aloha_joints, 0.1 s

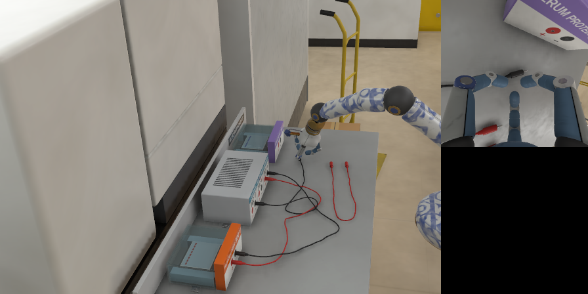R joints -9 46 -36 81 18 36 79, 672 -200 39, 34 -32 -89, -27 -93 24, 25, tips 0 -20 132, 17 10 132, -18 10 133. Torso joints 509. Base. Camera 363 1726 1109, 28 -84 -47, -96 -28 -7
[-0.165, 0.795, -0.621, 1.415, 0.312, 0.622, 1.381, 0.17, 0.000, -0.020, 0.132, 0.017, 0.010, 0.132, -0.018, 0.010, 0.133, 0.509, 0.000, 0.000, 0.000]

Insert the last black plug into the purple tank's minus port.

[-0.167, 0.804, -0.628, 1.405, 0.315, 0.632, 1.399, 0.17, 0.000, -0.021, 0.133, 0.017, 0.010, 0.132, -0.018, 0.010, 0.133, 0.508, 0.000, 0.000, 0.000]
